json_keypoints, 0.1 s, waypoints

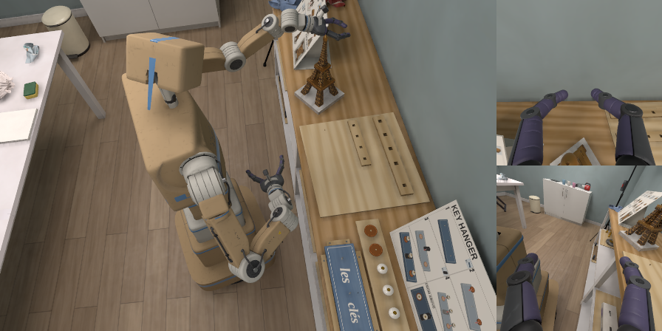R 269 -95 124, 11 94 -33, 98 -5 19, 126, tips 0 -74 146, 0 74 147. L 748 199 389, 91 -25 -34, -26 -97 1, 36, tips 0 27 146, 0 -26 147. Base. Camera 50 -803 1381, 11 50 -86, 93 -36 -9
{"right": {"points": [255.7, -207.5, 163.6, 197.5, -91.3, 110.3, 340.8, -98.7, 138.0], "thumb": [0.0, -74.4, 146.1], "index": [0.0, 73.7, 146.7]}, "left": {"points": [639.5, 229.2, 430.1, 740.9, 172.5, 389.1, 755.5, 226.4, 388.7], "thumb": [0.0, 26.8, 146.1], "index": [0.0, -25.7, 146.7]}, "base": [0.0, 0.0, 0.000]}

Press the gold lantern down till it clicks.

{"right": {"points": [256.0, -208.2, 163.5, 197.9, -92.0, 110.1, 341.1, -99.4, 138.0]}, "left": {"points": [673.8, 210.2, 404.0, 782.5, 152.5, 398.9, 796.8, 205.9, 398.9], "thumb": [0.0, 26.9, 146.1], "index": [0.0, -26.1, 146.2]}}
